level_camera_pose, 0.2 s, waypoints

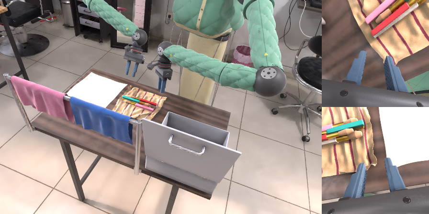R -98 803 1092, -19 84 -51, -94 0 35, 32. L 78 790 961, -3 96 -27, -32 25 91, 32. Camera 1653, 7 69 72, 100 -10 0
R476701523481584449406500535032 L520698490497596473468525591032

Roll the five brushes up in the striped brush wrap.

R477702523481583448406500535032 L520698493492595469455524586032
